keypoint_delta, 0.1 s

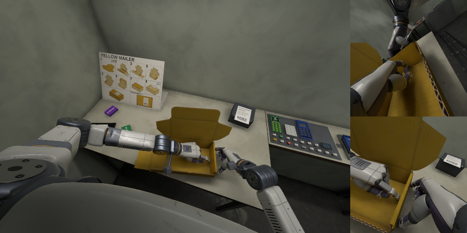R 193 646 233, -47 88 5, 11 0 99, 68, tips 14 -9 123, 15 106 123, 6 44 75, -10 40 66, -21 39 60. L 108 674 246, 34 94 1, -94 34 -3, 0, tips 32 -78 95, 28 -106 122, 5 -40 64, -10 -38 58, -22 -38 54. Head 18 52. Camera 1534, 0 79 62, 100 0 0

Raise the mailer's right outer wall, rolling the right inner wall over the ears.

R499501494495500512505500502t503501501i501501500m500500500r500500500l500499499 L503500505499500495499500493i502495499m500500500r500500500l500500500
